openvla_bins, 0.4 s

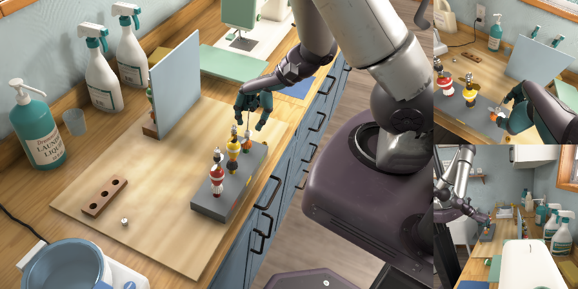R 79 -53 918, -14 88 46, -90 -30 30, 19, tips 16 23 124, 15 69 126, 6 45 67, -10 41 60, -22 40 55. Base. Camera 1608, 0 -72 -70

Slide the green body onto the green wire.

145 96 150 154 96 88 59 128 130 128 128 127 128 128 128 131 128 128 130 128 127 130 128 128 128
